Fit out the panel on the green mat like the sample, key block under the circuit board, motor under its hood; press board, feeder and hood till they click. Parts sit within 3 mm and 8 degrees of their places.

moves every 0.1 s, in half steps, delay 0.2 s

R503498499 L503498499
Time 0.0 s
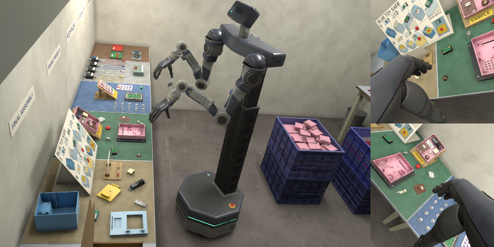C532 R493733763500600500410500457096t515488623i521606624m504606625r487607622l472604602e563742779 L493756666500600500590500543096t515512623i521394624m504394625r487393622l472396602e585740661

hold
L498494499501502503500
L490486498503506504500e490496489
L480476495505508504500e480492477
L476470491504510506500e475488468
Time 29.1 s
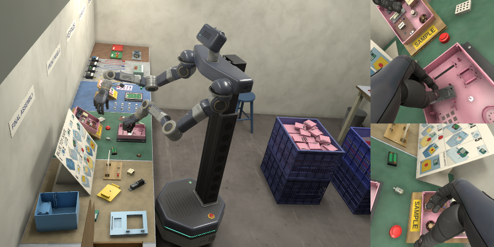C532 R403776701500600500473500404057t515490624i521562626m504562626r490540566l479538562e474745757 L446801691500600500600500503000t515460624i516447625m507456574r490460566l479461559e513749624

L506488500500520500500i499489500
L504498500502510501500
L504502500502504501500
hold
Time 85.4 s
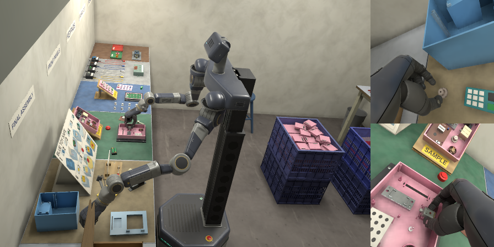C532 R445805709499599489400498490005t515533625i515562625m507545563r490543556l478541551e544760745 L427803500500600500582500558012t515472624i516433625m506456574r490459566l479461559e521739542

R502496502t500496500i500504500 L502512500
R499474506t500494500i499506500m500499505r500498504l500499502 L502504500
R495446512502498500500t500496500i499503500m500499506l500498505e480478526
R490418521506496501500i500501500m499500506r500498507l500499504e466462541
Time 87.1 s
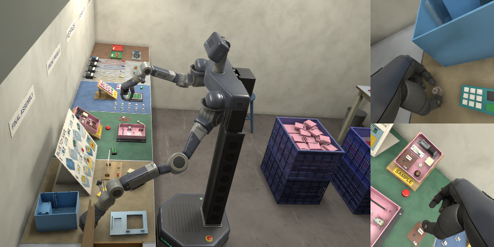C532 R436760723500600500402500481015t515526625i515568625m506544574r490540566l479539560e527736763 L426809500500600499582501558012t515472624i516433625m506456574r490459566l479461559e519739544

Li500505500
Lt499496500i500505500
Lt499496500i500505500
Lt500496500i501505500
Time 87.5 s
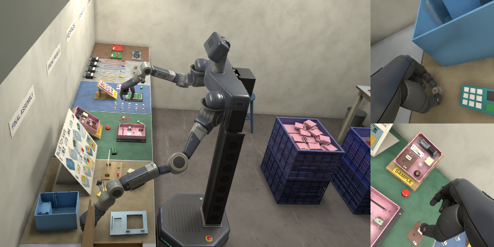C532 R436760724500600500402500482026t515519625i515575626m506544574r490540566l478539560e527736763 L426809500500600499582501558005t515468624i516438626m506456574r490459566l479461559e519739544

Lt500496500i501506500
Lt501497499i501504499
Lt501493497i501508496m500500497r500500498l500500498
Lt501489496i501511495r500500497
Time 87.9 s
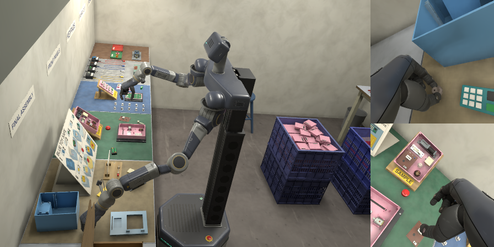C532 R436760724500600500402500482027t515518625i515575626m506544574r490540566l478539560e527736763 L426809500500600499582501558001t515466625i516442627m506456574r490459566l479461559e519739544

Lm500500497l500500497
Lm500500497r500500497
L504494502t501491497i502508497m500500497r500500497l501500498
L505474510500502500500t501494499i501505499m500500497l501499498
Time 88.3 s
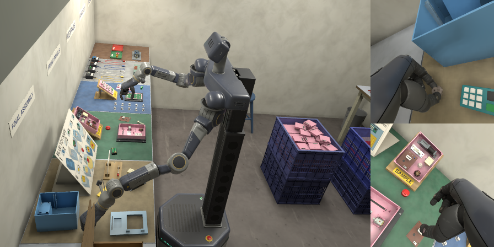C532 R436760724500600500402500482027t515518625i515575626m506544574r490540566l478539560e527736763 L426809500500600499582501558000t515465624i516443625m506456571r491459563l479461557e519739544

L506452527500506500500t500496499i500504499m500500497r499500497l500500498
L509438555500510500500i500504499m500500497r499499498l500499498
L515436584500514500500t500495498i501505498e546512482
L517442604500518500500t500494498i501507498r500499499l500499499
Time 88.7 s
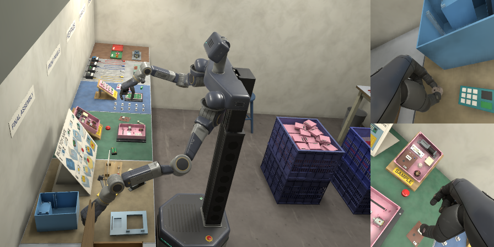C532 R436760724500600500402500482027t515518625i515575626m506544574r490540566l478539560e527736763 L427802504500600499583501555001t515465624i516442625m506456568r490460560l479460554e523740542

L518454616502520498500t500492498i501508498m500500499r500499498
L518462620502520498500i501509497m500499498l500499498
L520470620500520498500t501490497m500499498r500499498e515516507
L519474622500522500500t501489497i502511496m500499498r500499498e507512507
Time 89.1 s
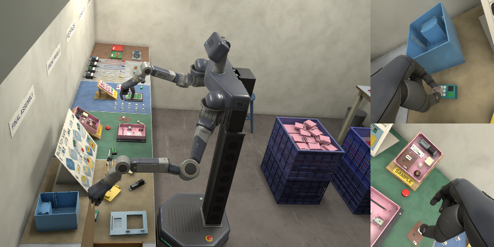C532 R436760724500600500402500482027t515518625i515575626m506544574r490540566l478539560e527736763 L430790527499600499590501544001t515465624i516443626m506456566r490458558l478459553e532744540

L517476622502522500500e499512510
L519480622502522498500m500500499e493510513
L519482622500522498500e485508515
L517484624500522500500e479508516
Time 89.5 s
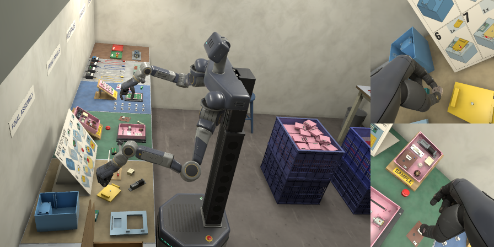C532 R436760724500600500402500482027t515518625i515575626m506544574r490540566l478539560e527736763 L434785553499600499596501529001t515465624i516443625m506455564r490457556l478458551e535748542

L517484622502520500500e472506518
L519486622502520498500t500491497i501508497m500500499e466502519
L519486622500522500500t501490497i502510497e462500523
L519488622500522500500t500491497i501508497e458500526
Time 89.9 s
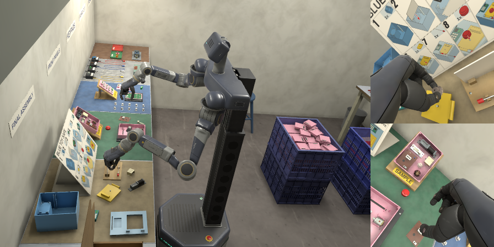C532 R436760724500600500402500482027t515518625i515575626m506544574r490540566l478539560e527736763 L438781580499600500599501514001t515465624i516443625m506455563r490457556l478458551e531750545

L519490622500522500500t501492497e451498532
L517490622500522500500t500496499i500504499m500500501e447496535
L517490622502520500500m500501502r500500501l500501501e444492541
L520492620502520500500m500501503r500501502l500501502e444492547
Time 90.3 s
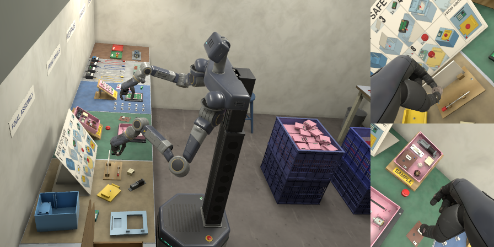C532 R436760724500600500402500482027t515518625i515575626m506544574r490540566l478539560e527736763 L441779607499600499600501497001t515465624i516443625m506455563r490457556l478458551e522750551

L520494620500522500500i501505498m500501503e443490553
L520496620500522500500e445488559
L519496622502520500500e448486566
L518500620502520500500e452484570
